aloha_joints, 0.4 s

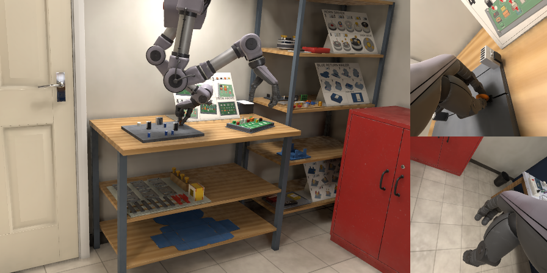R joints -15 3 140 0 -100 0, 313 -287 283, -21 -5 -98, 98 0 -21, 60, tips 15 9 125, 24 84 126, 5 84 125, -14 85 122, -36 84 110. L joints -38 -4 96 -19 -101 138, -19 309 36, -27 -16 -95, 76 -64 -11, 0, tips 14 -38 123, 21 -53 125, 5 -44 64, -12 -41 57, -27 -38 52. Torso joints 659. Base. Camera 81 -1819 564, 2 96 -27, 100 0 6
[-0.669, -0.064, 1.670, -0.331, -1.760, 2.407, 0.00, 0.014, -0.038, 0.123, 0.021, -0.053, 0.125, 0.005, -0.044, 0.064, -0.012, -0.041, 0.057, -0.027, -0.038, 0.052, -0.261, 0.050, 2.442, -0.006, -1.745, 0.000, 0.63, 0.015, 0.009, 0.125, 0.024, 0.084, 0.126, 0.005, 0.084, 0.125, -0.014, 0.085, 0.122, -0.036, 0.084, 0.110, 0.659, 0.000, 0.000, 0.000]

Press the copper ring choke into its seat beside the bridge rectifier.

[-0.684, -0.069, 1.712, -0.337, -1.784, 2.396, 0.00, 0.018, -0.055, 0.117, 0.019, -0.035, 0.116, 0.005, -0.045, 0.063, -0.012, -0.042, 0.056, -0.027, -0.040, 0.051, -0.260, 0.046, 2.442, -0.008, -1.745, -0.003, 0.63, 0.015, 0.009, 0.125, 0.024, 0.084, 0.126, 0.005, 0.084, 0.125, -0.015, 0.086, 0.122, -0.036, 0.084, 0.110, 0.659, 0.000, 0.000, 0.000]
